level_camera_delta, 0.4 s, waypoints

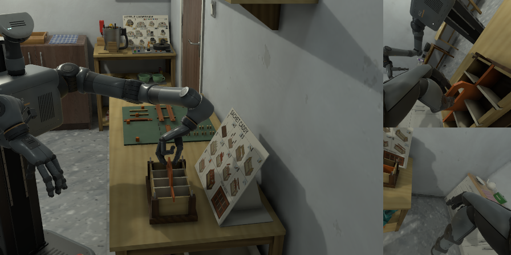R -386 606 996, 0 100 0, 87 0 -49, 96, tips 17 -13 122, 29 106 123, 6 107 125, -18 107 121. L -62 721 1336, -2 93 -37, 99 6 10, 18, tips 16 -30 123, 25 -64 125, 6 -64 125, -13 -40 66. Base. Camera 879, 1 40 92, 100 -2 0

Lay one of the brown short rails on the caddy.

R500500499 L500478500501500500501t500500500i500501500m500500500r500500499 B500500500
